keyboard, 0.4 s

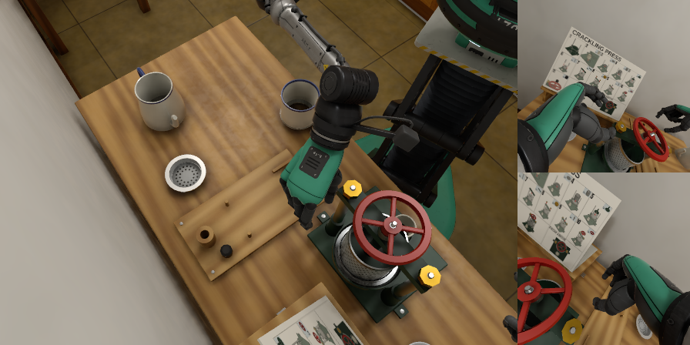R 83 639 226, 14 98 -14, -64 -2 -77, 27, tips 14 18 124, 15 76 126, 6 43 74, -10 40 66, -21 39 60. L 351 595 72, -81 42 40, 44 0 90, 53, tips 14 -13 125, 23 -80 126, 6 -81 126, -10 -40 66, -21 -39 60. Base. Camera 917, -3 91 42, 100 3 0

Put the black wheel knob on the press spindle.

R> a73 f79 i3 q7 j4
